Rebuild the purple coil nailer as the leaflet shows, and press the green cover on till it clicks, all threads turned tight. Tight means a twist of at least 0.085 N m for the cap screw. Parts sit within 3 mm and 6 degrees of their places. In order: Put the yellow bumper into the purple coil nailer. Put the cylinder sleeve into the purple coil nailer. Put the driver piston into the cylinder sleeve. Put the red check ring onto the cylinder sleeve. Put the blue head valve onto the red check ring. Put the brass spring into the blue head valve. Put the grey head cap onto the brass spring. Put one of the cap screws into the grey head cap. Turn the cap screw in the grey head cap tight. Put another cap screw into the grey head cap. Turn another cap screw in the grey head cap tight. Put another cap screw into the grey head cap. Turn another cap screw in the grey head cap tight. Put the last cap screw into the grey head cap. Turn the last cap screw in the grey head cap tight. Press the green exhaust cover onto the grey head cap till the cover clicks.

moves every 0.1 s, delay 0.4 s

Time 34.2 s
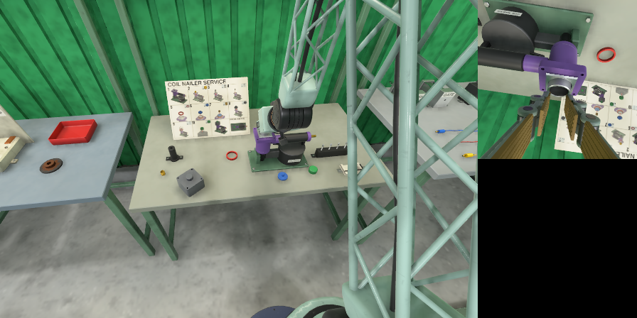C548 R528642432492569572401501488030e538468347

R453497508496494500500
R452503508496494500500
R457517508496494500500
R464531506497494500500
R473541504499495501500
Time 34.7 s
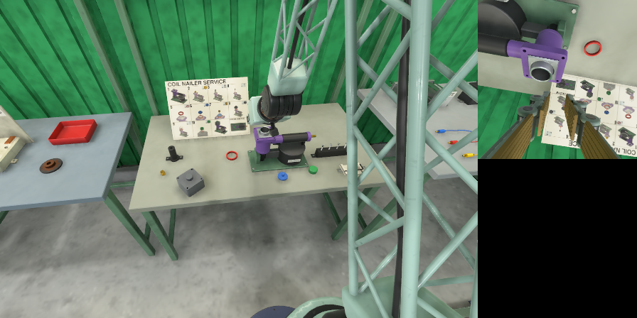C547 R512636435488572568402501481030e531463340

R482547503499497501500
R488550501499498501500
R492551501500498501540
R496549501500498501540
R499546500500499501540
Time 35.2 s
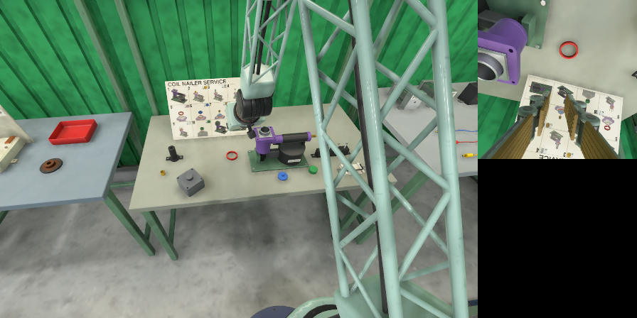C548 R496650438483575564403501474030e521471348

R500536500500500501537
R500524499
R501512499
hold
hold
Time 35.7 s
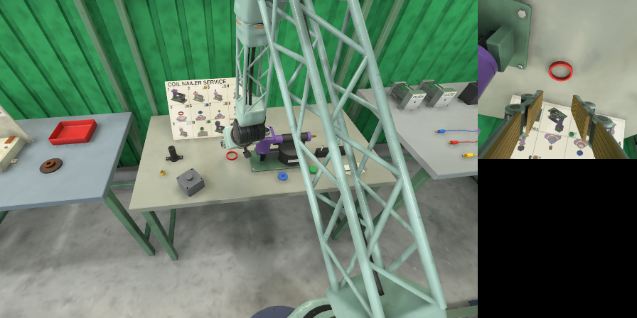C548 R492677438481576563404500472071e513496370

hold
R499511503
R498520506500500499500
R498523506
R498517504
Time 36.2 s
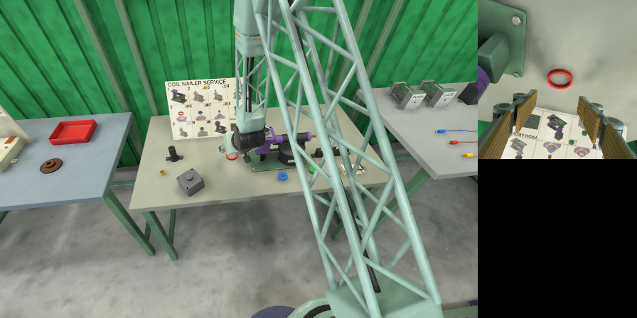C548 R492680438481575563404499472080e512499372

R499514502
R500513501
R500507500
hold
R500499500
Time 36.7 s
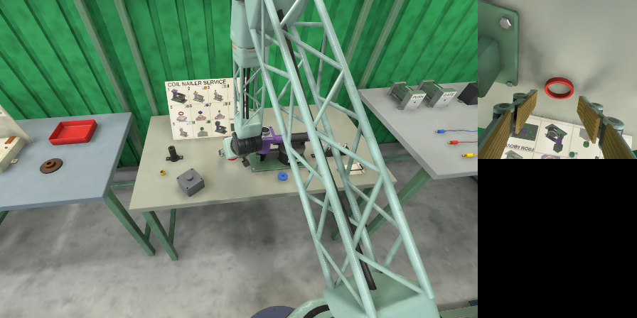C548 R491690441482576563404500472080e510508378

R500499500500500500472
hold
hold
hold
hold
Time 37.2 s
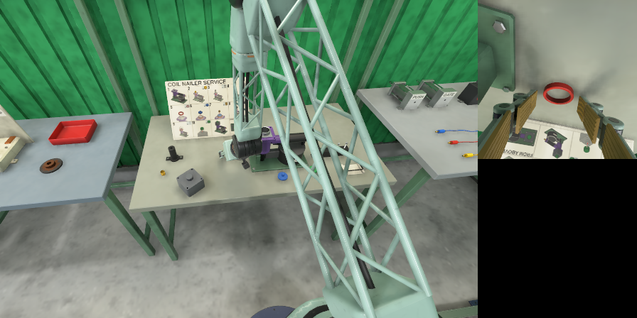C548 R491692441482576563404500472080e509510380

hold
hold
R500500500500500500494
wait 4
R500489500
R501476500
R501463499
R501456500499500500500
